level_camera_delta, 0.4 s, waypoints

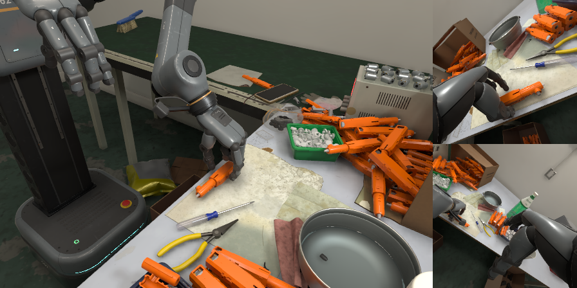R -201 155 403, 0 100 0, 82 0 -58, 96, tips 17 -13 122, 29 106 123, 6 107 125, -18 107 121. L 23 414 498, 0 100 0, -89 0 46, 24, tips 17 -19 124, 26 -74 125, 6 -44 75, -13 -40 67. Camera 1192, 1 57 82, 100 -2 0

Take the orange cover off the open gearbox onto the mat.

R500500500 L500502500500500500494t500495500i500504500m500501500r500500500
